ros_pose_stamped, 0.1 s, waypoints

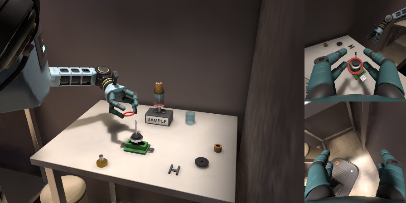R 280 -192 818, 49 38 -78, 46 -88 -14, 112, tips 19 -66 131, 19 66 131, -19 66 131, -19 -66 131. L 356 234 1002, 21 -93 -31, -98 -22 0, 37, tips 19 27 131, 19 -26 131, -19 -27 131, -19 27 131. Base. Camera 139 -546 1401, 34 84 -42, 93 -38 -2
right_pose: {position: {x: 0.2800, y: -0.1921, z: 0.8178}, orientation: {x: -0.921, y: -0.204, z: -0.300, w: 0.142}}
right_gripper: {position: 0.1117}
right_thumb: {thumb_x: 0.0186, thumb_y: -0.0658, thumb_z: 0.1312}
right_index: {index_x: 0.0186, index_y: 0.0657, index_z: 0.1312}
right_middle: {middle_x: -0.0186, middle_y: 0.0657, middle_z: 0.1312}
right_ring: {ring_x: -0.0186, ring_y: -0.0657, ring_z: 0.1312}
left_pose: {position: {x: 0.3557, y: 0.2338, z: 1.0019}, orientation: {x: 0.633, y: -0.506, z: 0.459, w: 0.364}}
left_gripper: {position: 0.0367}
left_thumb: {thumb_x: 0.0186, thumb_y: 0.0266, thumb_z: 0.1314}
left_index: {index_x: 0.0186, index_y: -0.0264, index_z: 0.1310}
left_middle: {middle_x: -0.0186, middle_y: -0.0269, middle_z: 0.1308}
left_ring: {ring_x: -0.0186, ring_y: 0.0274, ring_z: 0.1312}
base: {forward: 0.0000, left: 0.0000, turn_left: 0.000}

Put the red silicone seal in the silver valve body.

right_pose: {position: {x: 0.2798, y: -0.1924, z: 0.8179}, orientation: {x: -0.921, y: -0.204, z: -0.300, w: 0.142}}
left_pose: {position: {x: 0.3591, y: 0.2084, z: 1.0232}, orientation: {x: 0.681, y: -0.430, z: 0.500, w: 0.318}}
left_gripper: {position: 0.0366}
left_thumb: {thumb_x: 0.0186, thumb_y: 0.0268, thumb_z: 0.1310}
left_index: {index_x: 0.0186, index_y: -0.0266, index_z: 0.1310}
left_middle: {middle_x: -0.0186, middle_y: -0.0257, middle_z: 0.1305}
left_ring: {ring_x: -0.0186, ring_y: 0.0259, ring_z: 0.1311}
base: {forward: 0.0000, left: 0.0005, turn_left: -0.001}
